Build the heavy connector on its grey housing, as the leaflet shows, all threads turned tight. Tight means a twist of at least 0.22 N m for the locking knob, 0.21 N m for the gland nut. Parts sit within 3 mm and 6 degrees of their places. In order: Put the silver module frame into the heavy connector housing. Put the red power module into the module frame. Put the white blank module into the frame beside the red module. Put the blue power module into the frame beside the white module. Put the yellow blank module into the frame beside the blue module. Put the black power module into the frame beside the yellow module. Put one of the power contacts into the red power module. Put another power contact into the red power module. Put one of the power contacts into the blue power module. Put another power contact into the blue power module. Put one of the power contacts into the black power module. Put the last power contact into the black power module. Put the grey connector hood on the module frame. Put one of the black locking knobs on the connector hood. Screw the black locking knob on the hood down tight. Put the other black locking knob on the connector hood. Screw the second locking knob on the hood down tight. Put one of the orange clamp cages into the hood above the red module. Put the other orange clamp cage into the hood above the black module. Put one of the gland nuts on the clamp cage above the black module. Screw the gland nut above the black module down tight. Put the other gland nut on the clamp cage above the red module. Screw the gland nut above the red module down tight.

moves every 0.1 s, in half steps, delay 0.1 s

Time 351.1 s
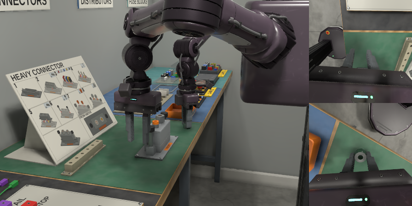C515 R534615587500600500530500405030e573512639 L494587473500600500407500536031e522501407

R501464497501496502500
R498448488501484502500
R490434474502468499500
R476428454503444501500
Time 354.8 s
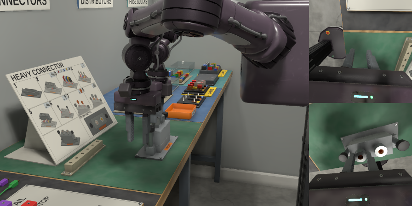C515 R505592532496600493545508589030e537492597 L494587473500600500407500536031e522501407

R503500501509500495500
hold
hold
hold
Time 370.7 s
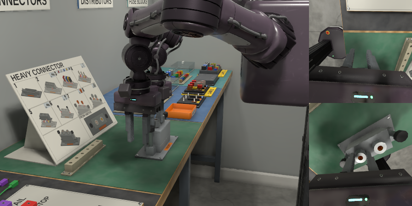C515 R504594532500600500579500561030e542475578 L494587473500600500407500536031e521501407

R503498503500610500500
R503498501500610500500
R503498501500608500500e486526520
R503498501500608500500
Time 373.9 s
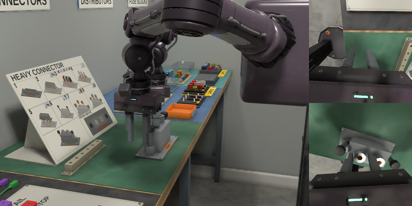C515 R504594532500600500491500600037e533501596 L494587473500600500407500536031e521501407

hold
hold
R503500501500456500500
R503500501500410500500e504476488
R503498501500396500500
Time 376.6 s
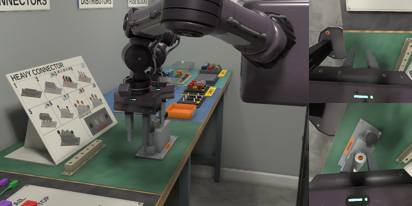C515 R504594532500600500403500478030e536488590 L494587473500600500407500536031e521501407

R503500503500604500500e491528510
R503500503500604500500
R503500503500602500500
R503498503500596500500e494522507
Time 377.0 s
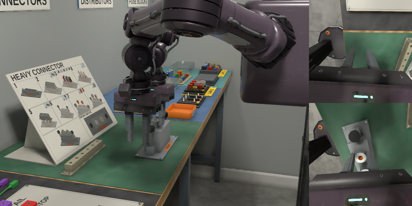C515 R504594532500600500421500561030e534496594 L494587473500600500407500536031e522501407

R503498501500560500500
R500500500500522500500
hold
hold
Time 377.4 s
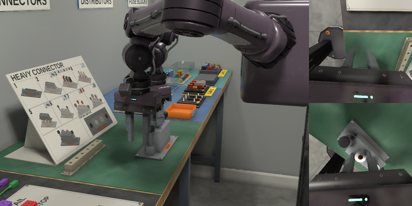C515 R505594532500600500448500586030e534498595 L494587473500600500407500536031e522501407

R501500502501548502500
R501500502501588502510
R501500502498564501508
R501498502498524501500
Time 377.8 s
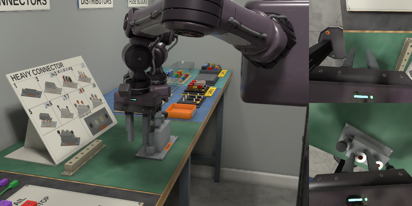C515 R505594532500600501478499598031e533501595 L494587473500600500407500536031e522501407

hold
hold
hold
hold
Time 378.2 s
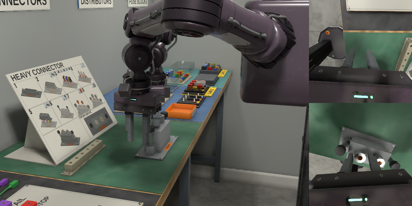C515 R504594532500600500489500599038e533502596 L494587473500600500407500536031e522501407

hold
R504488500
R503476501e505480496
R503466501e510464492
R505460507500500500532e514460497
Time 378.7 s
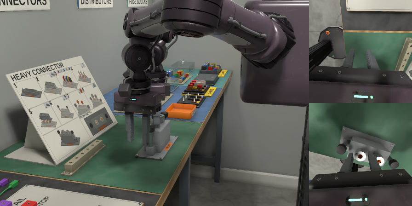C515 R504591532500600500489500599038e534497596 L494587473500600500407500536031e522501407

R511456528e522464519
R518454553e533470543
R524448574500498500500e551460555
R528442584e564450557
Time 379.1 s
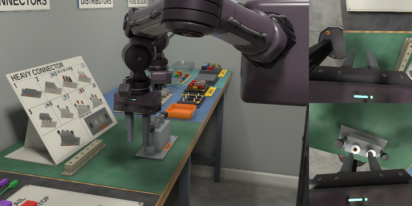C515 R506583538500600500489500599042e539491601 L494587472500600500407500536031e521501407

R525444578500498500500e566456550
R523452566e563458536
R517464551e548470525
R512472538e533484519
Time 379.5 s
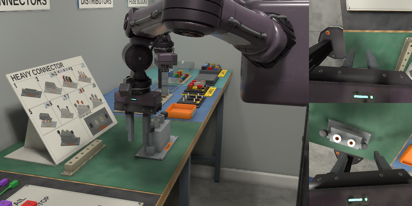C515 R511570556499600500487500599070e557479614 L494587473500600500407500536031e522501407

R510482526
R506490517
hold
R503498503
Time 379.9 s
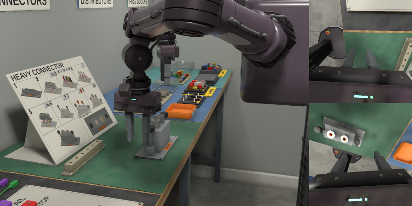C515 R513567561500600500487500599070e560479616 L494587473500600500407500536031e522501407

hold
hold
hold
hold
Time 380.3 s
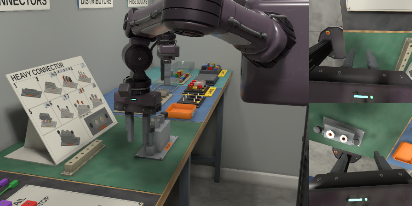C515 R513567561500600500487500599070e560479616 L494587473500600500407500536031e522501407

hold
hold
hold
hold
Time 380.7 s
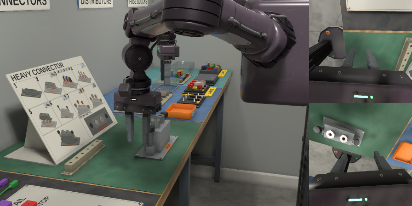C515 R513567561500600500487500599070e560479616 L494587473500600500407500536031e522501407

done
